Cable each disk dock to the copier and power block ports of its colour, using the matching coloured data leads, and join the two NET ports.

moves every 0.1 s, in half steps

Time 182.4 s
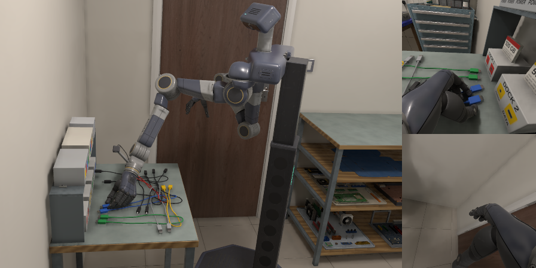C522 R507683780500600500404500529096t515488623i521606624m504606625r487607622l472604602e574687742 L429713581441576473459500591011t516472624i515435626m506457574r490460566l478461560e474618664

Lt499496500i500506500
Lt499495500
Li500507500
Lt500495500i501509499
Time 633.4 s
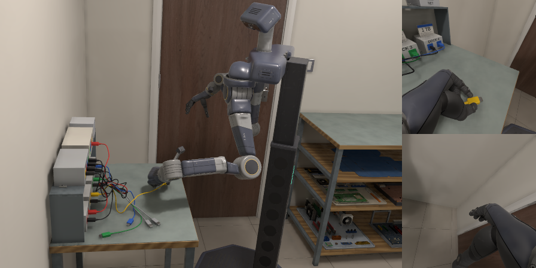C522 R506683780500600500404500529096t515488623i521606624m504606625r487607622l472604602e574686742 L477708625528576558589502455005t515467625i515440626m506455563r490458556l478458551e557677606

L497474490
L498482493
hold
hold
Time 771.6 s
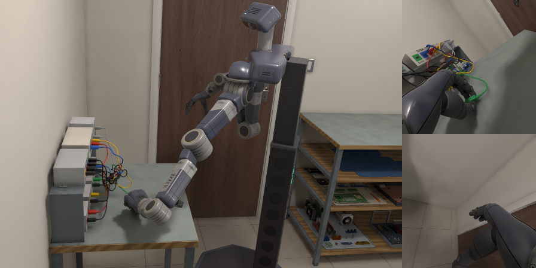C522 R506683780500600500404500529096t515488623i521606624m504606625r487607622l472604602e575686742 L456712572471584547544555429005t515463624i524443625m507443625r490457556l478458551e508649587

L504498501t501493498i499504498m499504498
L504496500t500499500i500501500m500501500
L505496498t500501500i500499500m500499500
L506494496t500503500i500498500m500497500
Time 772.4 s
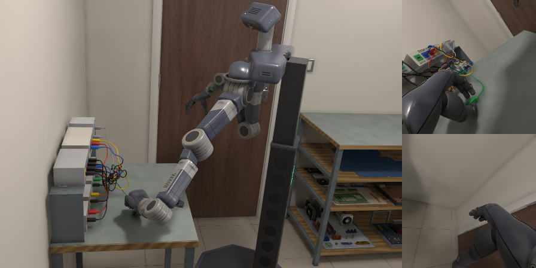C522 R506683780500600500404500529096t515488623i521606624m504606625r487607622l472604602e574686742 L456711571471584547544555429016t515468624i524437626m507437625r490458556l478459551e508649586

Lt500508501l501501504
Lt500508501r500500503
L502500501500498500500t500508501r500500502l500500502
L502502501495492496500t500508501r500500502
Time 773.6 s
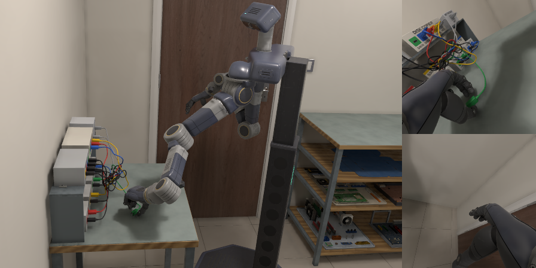C522 R506683780500600500404500529096t515488623i521606624m504606625r487607622l472604602e575686742 L456711572477595521573531439025t514473624i524433626m507433626r490460566l479461559e490655614

L503506503488474481500t502508501
L503506503490472481500
L501506503491472479500t502507501e486502548
L500506504491474479500t503506501
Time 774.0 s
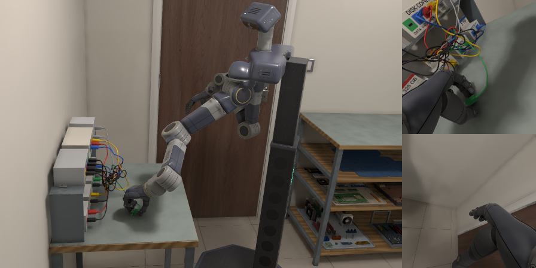C522 R506683780500600500404500529096t515488623i521606624m504606625r487607622l472604602e575686742 L456712572488599509587515454027t514475624i524433626m507433626r490460566l479461559e486656625

L500504504492474480500
L501504503494474481500
L501502503497482486500t502502501
L502500501498492495500
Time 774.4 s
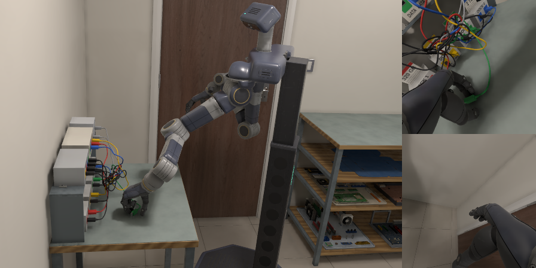C522 R506683780500600500404500529096t515488623i521606624m504606625r487607622l472604602e574686742 L456713572500600503595501468031t515479625i524433626m507433626r490460566l479461559e485657633

L502500501t502499500
Lt501498500
L502500501t500494500i500503500m500503500
Lt499491499i500506500m500506500
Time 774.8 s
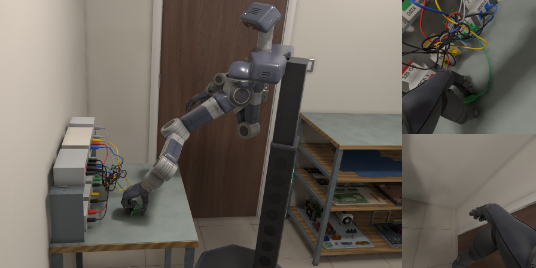C522 R506683780500600500404500529096t515488623i521606624m504606625r487607622l472604602e574686742 L456713572501600503595500470030t516478626i524433626m507433626r490460566l479461559e485657633

L499500502t499490499
Lt499490499i499506500m500506500
L500500500i499506500m500506500
Lt500494500i500506500m500506500
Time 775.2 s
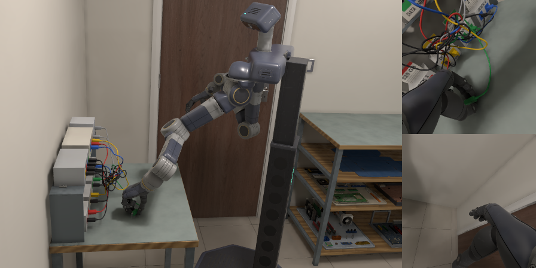C522 R506683780500600500404500529096t515488623i521606624m504606625r487607622l472604602e574686742 L455713572501600503595500470012t515468625i524441626m507440626r490460566l479461559e485657633

Lt500495500i500506500m500506500
Lt500494499i500506499m500507499
Lt500496499i500503499m499503499
L507500498501500498500t501490497i499504498m499505497r500500499l500500499
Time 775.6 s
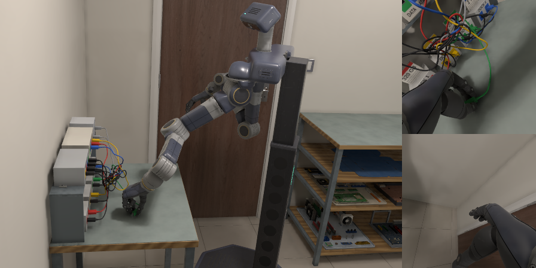C522 R506683780500600500404500529096t515488623i521606624m504606625r487607622l472604602e575686742 L455713572500600503595501470007t515466625i524445626m507444627r490460566l479461559e485657633

L510496497501502498500t501484494i498506497m499507496r500500497l500500497
L511490498498508493500t502481493i498509497m499509496
L511488500494516487500i498509496r500500497
L511488500491522484500i498510496m499509496r500500497l501499498
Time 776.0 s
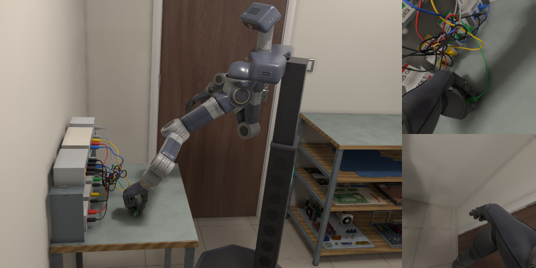C522 R506683780500600500404500529096t515488623i521606624m504606625r487607622l472604602e574686742 L457711571508600500592493462005t515464624i524445626m506444626r490460563l479460556e485657632

L513488499490524481500l501499498e498496495
L517488500490526481500r500500497l501499498e499498497
L519490501490526481500r500500497l500500498e502504501
L523494502488524481500e506508507
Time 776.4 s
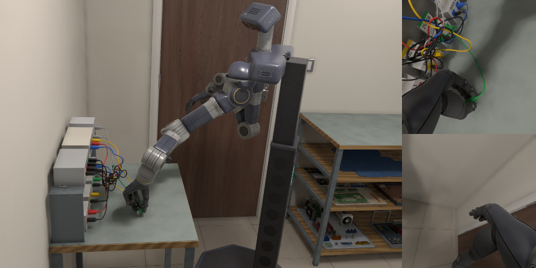C522 R506683780500600500404500529096t515488623i521606624m504606625r487607622l472604602e574686742 L461709571520598490582478448005t515464624i524445625m506444626r490460560l479459554e485657632

L522496504487524483500r500499497l500500498
L524496505487526484500
L526498503486526486500
L526498503484524486500r500499499l500499499
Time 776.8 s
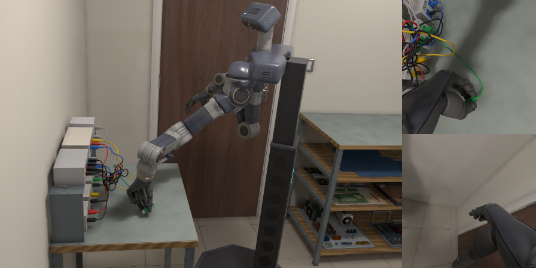C522 R506683780500600500404500529096t515488623i521606624m504606625r487607622l472604602e575686742 L466709571528593475567462436005t515464624i524445625m506444626r490459557l479459552e488660634

L526500505484524486500
L528500506484526486500
L528500506483526487500r499499499
L525502507483526489500
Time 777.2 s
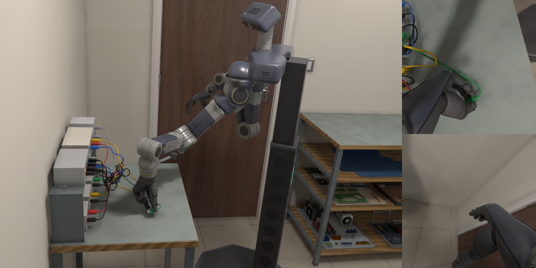C522 R506683780500600500404500529096t515488623i521606624m504606625r487607622l472604602e575686742 L472709571531584456547446430005t515464624i524445625m506444626r490458556l478458551e493666639

L524504509481524489500
L514508514481524489500e533526533
L505510517482526491500
L498510516481526493500
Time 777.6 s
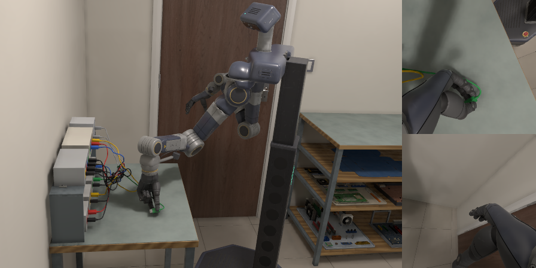C522 R506683780500600500404500529096t515488623i521606624m504606625r487607622l472604602e574686742 L474710574527574438529433432005t515464624i524445625m506444626r490458556l478458551e501672646

L496508516481524493500
L496506511485518494500
L497504508491512497500
L499502504
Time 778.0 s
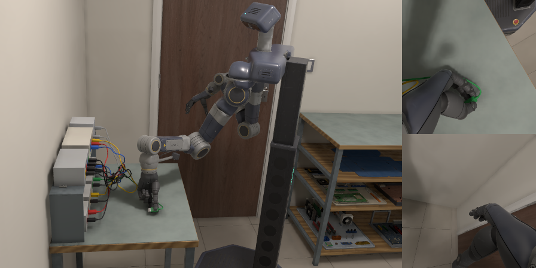C522 R507683780500600500404500529096t515488623i521606624m504606625r487607622l472604602e574686742 L473711575521566428518425436005t516465624i524445625m506445626r490458556l478458551e508676650

L502502501498502499500
hold
hold
L503506499
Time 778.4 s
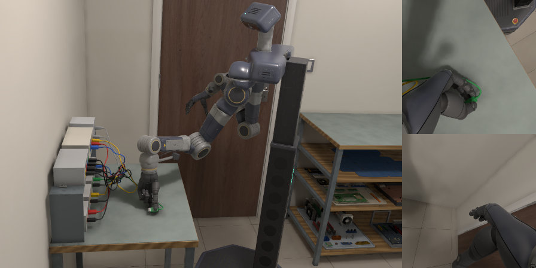C522 R506683780500600500404500529096t515488623i521606624m504606625r487607622l472604602e574686742 L473711575521566428518425437005t516465624i524445625m506445626r490458556l478458551e509677650

L503508499t501484494i498508497m500507496r500499500
Lt500485495m500506497
L503506499t500485495m500505497
Lm500504498
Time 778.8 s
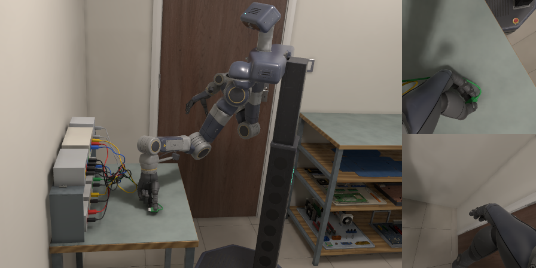C522 R506683780500600500404500529096t515488623i521606624m504606625r487607622l472604602e575686742 L472711576521566428518425437005t517466625i524445625m506447625r490457556l478458551e509677650

hold
L504504500500500500500t500485496i499507498
L504502501t499490497i499502499m500499499r500501502l501501501
L503500503t499500499i500494500m500492500r500503504l501502503
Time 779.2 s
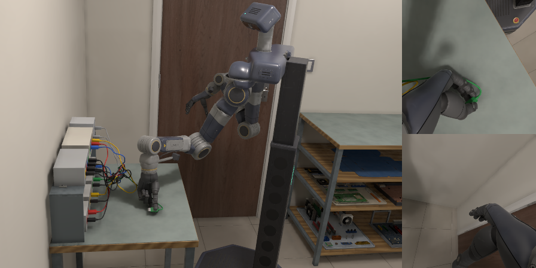C522 R506683780500600500404500529096t515488623i521606624m504606625r487607622l472604602e574686742 L472711576520566428518425437005t516466625i524445626m506447625r490457556l478459552e509677650

L501500509t499506500i501489500m500487501r500502508l501502505
L500498513t498507500i500489500m500486501r500501507
L499498515t498507500i500491500m500484503l500501503
L497500514t499503500i499493500m500484503r500500502
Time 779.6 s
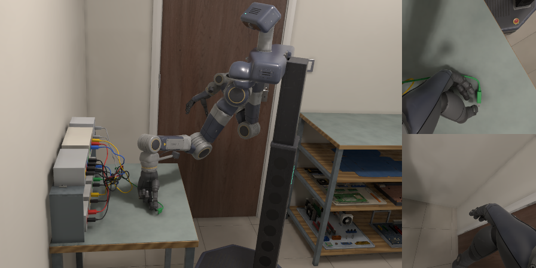C522 R507683780500600500404500529096t515488623i521606624m504606625r487607622l472604602e574686742 L472710578520566427518424437020t515473625i524434625m506441623r490460565l479461557e510677651

L498502512m500484503r500500502l500500502
L498502510i500495500m501483503
Lm501483504l501500502
Lm501483504
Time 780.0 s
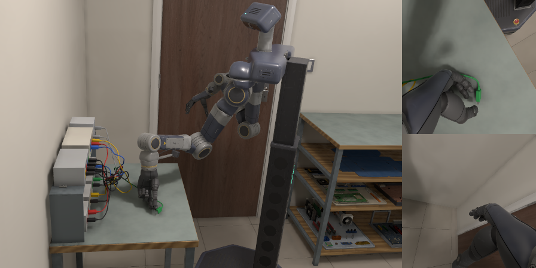C522 R507683780500600500404500529096t515488623i521606624m504606625r487607622l472604602e574686742 L472710579520565427518424437024t515474625i523431625m506438623r490460566l479461559e510677651

Li500499501m501482505l500500501
Lm501481504
Li501500501m501481504
Lm501481504
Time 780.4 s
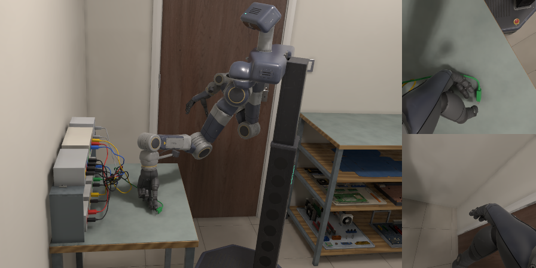C522 R507683780500600500404500529096t515488623i521606624m504606625r487607622l472604602e574686742 L472710579520565427518424437025t515474625i524431626m506437624r490460566l478461560e510677651

Li501501500m501480504
Lm501479504
Li500502500
Lm501479504
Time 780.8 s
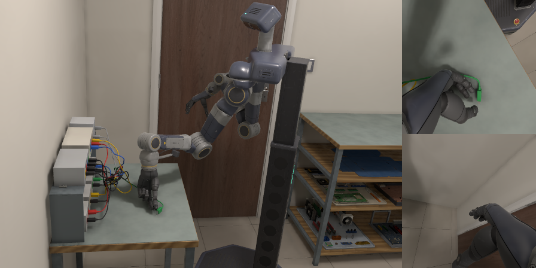C522 R507683780500600500404500529096t515488623i521606624m504606625r487607622l472604602e574686742 L472709579520566427519424437024t515474625i524432626m506436625r490460566l478461560e510677651

Lm501478504
hold
Lm501478503
L500508506504500500500m501477503
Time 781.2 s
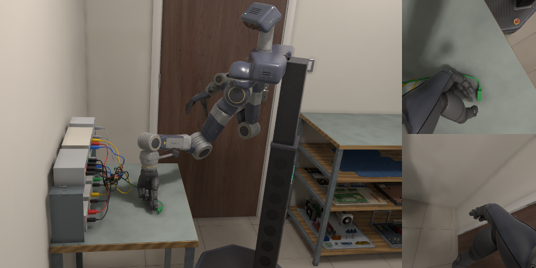C522 R507683780500600500404500529096t515488623i521606624m504606625r487607622l472604602e574686742 L472709579520566427519425437024t515474625i524433626m506435625r490460566l478461560e510677651

L499504504512498502500
L499498502522494504500
L499494502528490506500m501479502
L501492498531488509500
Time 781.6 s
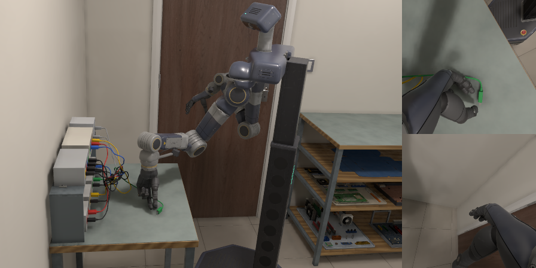C522 R506683780500600500404500529096t515488623i521606624m504606625r487607622l472604602e574686742 L472708579521577440526437427031t515474625i524433626m507423627r490460566l478461560e504674649

L501488496532488512500m501490501
L504484495532488512500m500496501e455468471
L507482494531488514500m500506500e458468470
L508484495531488514500m499515498
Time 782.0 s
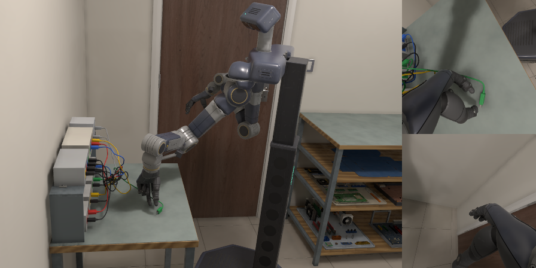C522 R506683780500600500404500529096t515488623i521606624m504606625r487607622l472604602e574686742 L472706579518590460536456418034t515474625i524433626m507417628r490460566l478461560e495668643

L510484495529488515500m499516498e470470466
L513486494529488515500m499511498e457452471
L513488494529488515500e443432470
L510490495529490515500m500502499e443422464
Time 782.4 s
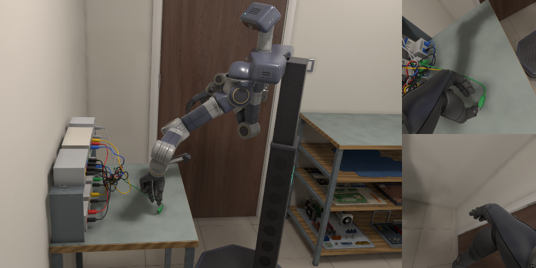C522 R506683780500600500404500529096t515488623i521606624m504606625r487607622l472604602e574686742 L474704578508599486549483414026t515474625i524433626m506432626r490460566l478461560e485657635

L510492497528490517500e455424454
L510494497524480515500e468434459
L507496498512452509500e477452487
L502496501503426503500
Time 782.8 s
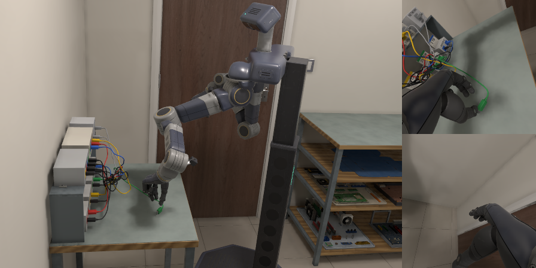C522 R506683779500600500404500529096t515488623i521606624m504606625r487607622l472604602e574687742 L475703578500600500566500425025t515473625i524433626m506433625r490460566l478461560e477643628

L501498503500416500500
L503498503498416499500e482466542
L504498501498416499500
L502498501500416500500e484460554
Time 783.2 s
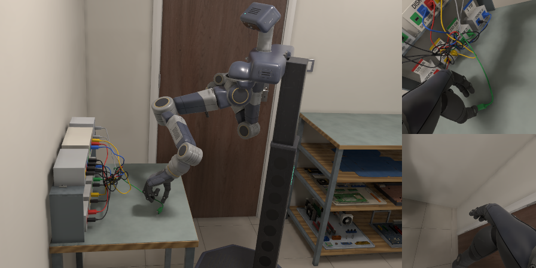C522 R506683780500600500404500529096t515488623i521606624m504606625r487607622l472604602e574686742 L475703578500600500599500489025t515473625i524433626m506433625r490460566l478461560e474636637

L502498501500418500500
L502498501500418500500e491452565
L502498501498418499500e494442568
L502498501498416499500
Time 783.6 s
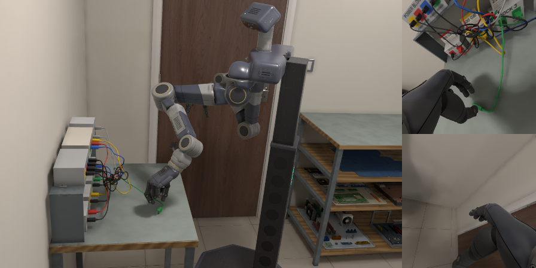C522 R506683780500600500404500529096t515488623i521606624m504606625r487607622l472604602e574686742 L475703578500600501590500543025t515473625i524433626m506433625r490460566l478461560e471625650

L502498501498416499500e504432563
L503498499498418499500
L501500498500418500500e504410523
L501500498501416498500
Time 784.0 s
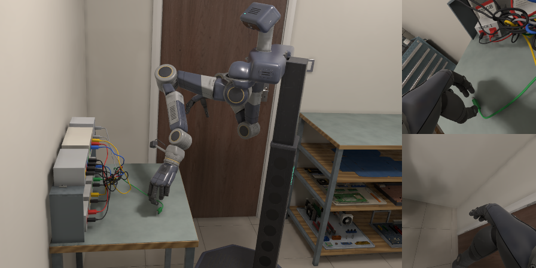C522 R506683780500600500404500529096t515488623i521606624m504606625r487607622l472604602e574686742 L475703579499600501538499593025t515473625i524433626m506433625r490460566l478461560e472608660

L499498497499416497500
L499496497498428499500
L499496497498460499500
hold
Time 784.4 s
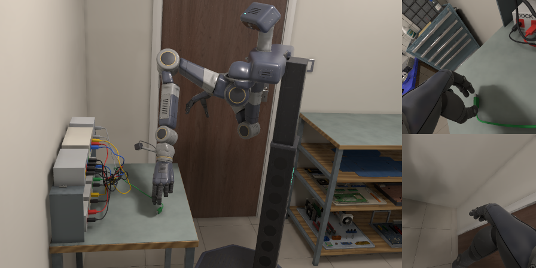C522 R506683780500600500404500529096t515488623i521606624m504606625r487607622l472604602e575686742 L475703579500600500497500600025t515473625i524433626m506433625r490460566l478461560e473590652

hold
hold
hold
hold
L501500496
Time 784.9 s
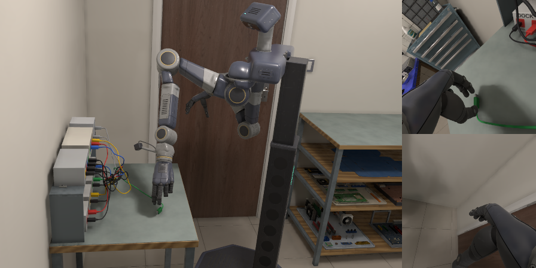C522 R506683780500600500404500529096t515488623i521606624m504606625r487607622l472604602e575686742 L475703579500600500497500600025t515473625i524433626m506433625r490460566l478461560e473590651

hold
L501500498
hold
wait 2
Lt500502500i499497501m500502499
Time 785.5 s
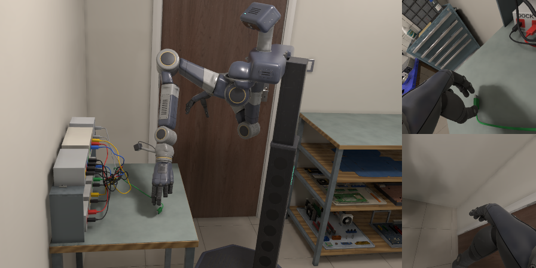C522 R506683780500600500404500529096t515488623i521606624m504606625r487607622l472604602e575686742 L475703578500600500497500600025t515473625i524433626m506433625r490460566l478461560e473590651

Lt500511501i498486502m499512491
Lt500525501i495473501m499519474
Lt500533499i494468498m500521458
Lt500528497i494475496m501511462
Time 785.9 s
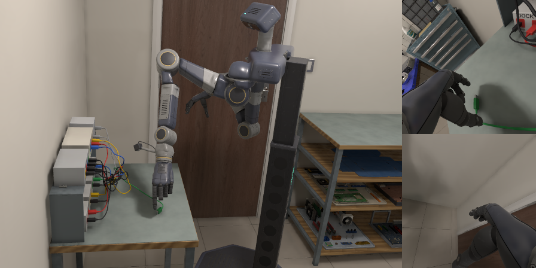C522 R506683780500600500404500529096t515488623i521606624m504606625r487607622l472604602e575686742 L475703578500600500497500600050t515496626i520407627m505453599r490460566l478461560e473590651

Li495487497m501502478
Lm500500491
Lt501503499m500500496
Li500499500
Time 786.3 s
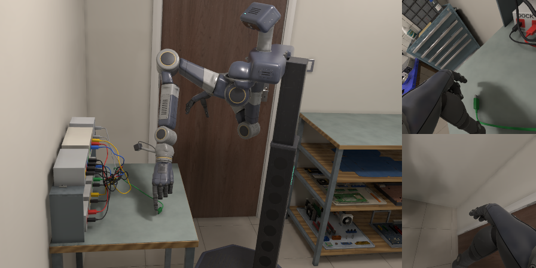C522 R506683780500600500404500529096t515488623i521606624m504606625r487607622l472604602e575686742 L475703578500600500497500600071t515512623i515395623m506456575r490460566l478461560e473590651

hold
hold
hold
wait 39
L506500502499486508500t500496501i500502500
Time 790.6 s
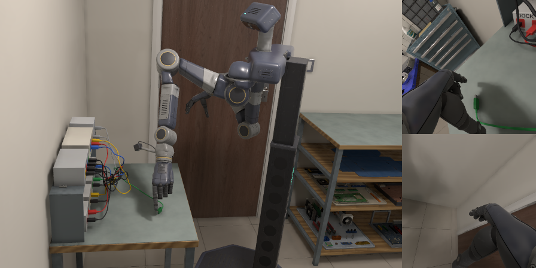C522 R506683780500600500404500529096t515488623i521606624m504606625r487607622l472604602e575686742 L475703578500600500497500600072t515512623i515394624m506456574r490460566l478461560e473590651

L508502503499474515500t500484502i500510502
L508502503498470516500t500483501i500512501
L508502503498470518500t500486501i500515501
L509504503496470518500t500489500i500513500
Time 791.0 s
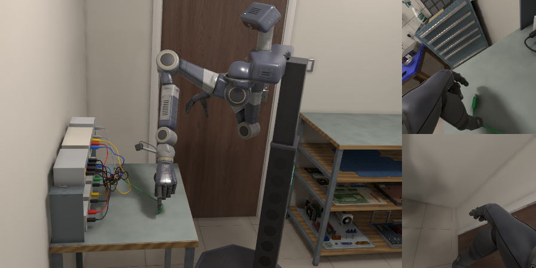C522 R506683780500600500404500529096t515488623i521606624m504606625r487607622l472604602e575686742 L475703579488599497475500597049t515496624i515408625m506456574r490460566l478461560e473592653

L509504503494470517500t500486500i500513500
L509506505494470517500t500486500i500512500
L507508505492470516500t500489500i500512500
L505508504492470516500t500491500i500511500
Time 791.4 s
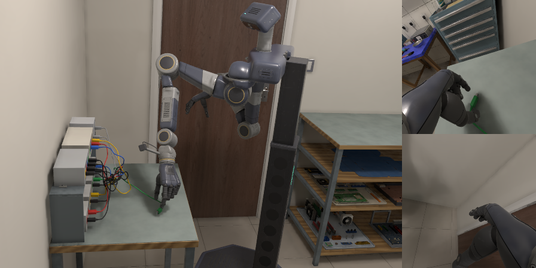C522 R506683780500600500404500529096t515488623i521606624m504606625r487607622l472604602e575686742 L476705579477597488453500588026t515481625i515423625m506456574r490460566l478461560e473597658

L505508504490470516500t500499499i500504499m500500499r500500499
L505510504491470514500t500501500i500502500m500501500
L505510504489470513500t500501500i500501500m500501500
L503510503489470513500t500495499i500506499m500500499r500500499l501500499
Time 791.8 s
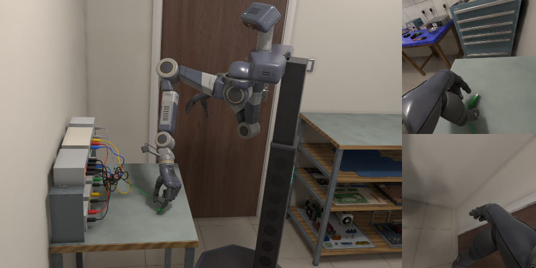C522 R506683780500600500404500529096t515488623i521606624m504606625r487607622l472604602e575686742 L477707580471592474434500575022t515479624i515428625m506457574r490460566l478461560e474603664

L503508503489470513500t500499500i499500500m500499500r500500501l501500500
L501510503487470512500t500495499i500504499m500499500r500500499l500500499
L501510503486470510500t500499501i500499501m500500501r500500501l500500501
L501510503486470510500t500498500i500502500r500499500l500499500
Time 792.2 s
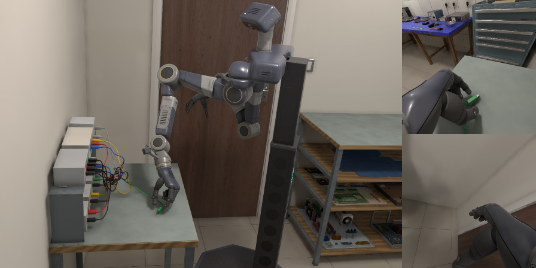C522 R506683780500600500404500529096t515488623i521606624m504606625r487607622l472604602e575686742 L477709580471586458418500558016t515475624i515431625m506456574r490460565l479461559e475610669

L499508502486470510500t500501501i500499501r500500501l500500501
L499508502485470507500
L499508504485472507500e508540512
L501506503490480505500e507532509
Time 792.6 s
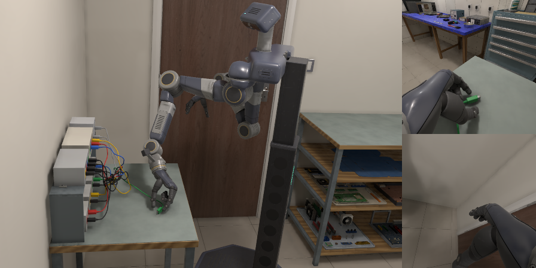C522 R506683780500600500404500529096t515488623i521606624m504606625r487607622l472604602e575686742 L476711580477578442407500537017t515476625i515430626m506457574r490460566l478461560e477618672

L502504501495490502500
L503504499
hold
hold
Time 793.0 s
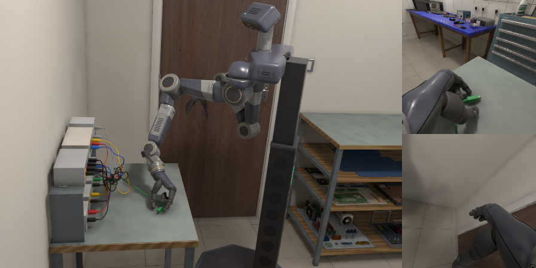C522 R506683780500600500404500529096t515488623i521606624m504606625r487607622l472604602e575686742 L477712580479576439406500533018t515476625i516430626m506457574r490460566l478461560e478620673

hold
L496498500
L489496502
L489496502
L488498504
